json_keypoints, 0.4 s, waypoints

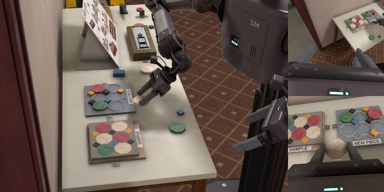R 375 -263 933, 66 -32 -68, -44 -90 0, 57. L 494 370 1249, 37 -64 -68, -86 -51 1, 110. Base. Camera 1148 917 1920, -46 -68 -57, -83 55 0
{"right": {"points": [296.1, -224.5, 1014.9, 392.0, -228.7, 933.2, 357.8, -297.9, 933.1]}, "left": {"points": [449.7, 446.7, 1330.4, 438.6, 337.0, 1250.0, 550.0, 403.8, 1248.4]}, "base": [0.0, 0.0, 0.000]}

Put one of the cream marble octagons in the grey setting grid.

{"right": {"points": [337.6, -283.5, 1018.7, 432.0, -290.4, 937.2, 402.0, -352.7, 937.1]}, "left": {"points": [451.2, 447.1, 1329.6, 440.0, 337.2, 1249.4, 551.5, 404.1, 1247.6]}}
